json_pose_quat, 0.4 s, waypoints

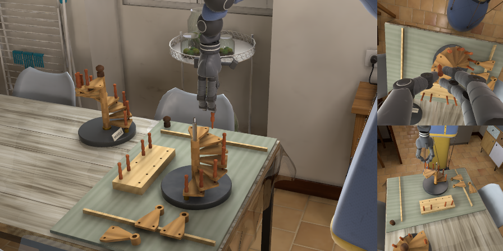R 690 -103 1045, 1 0 -100, -35 94 0, 2, tips 0 -14 176, 15 14 178, -15 8 177. Base. Camera -166 1087 1735, 55 -69 -46, -79 -61 -3
{"arm": {"position": [0.690, -0.103, 1.045], "rotation": [0.006, -0.179, 0.984, 0.000], "gripper": 0.002, "thumb": [0.000, -0.014, 0.176], "index": [0.015, 0.014, 0.178], "middle": [-0.015, 0.008, 0.177]}, "base": [0.000, 0.000, 0.000]}

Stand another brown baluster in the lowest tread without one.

{"arm": {"position": [0.678, -0.107, 1.025], "rotation": [-0.001, -0.176, 0.984, 0.000], "gripper": 0.000, "thumb": [0.000, -0.011, 0.175], "index": [0.015, 0.010, 0.177]}}
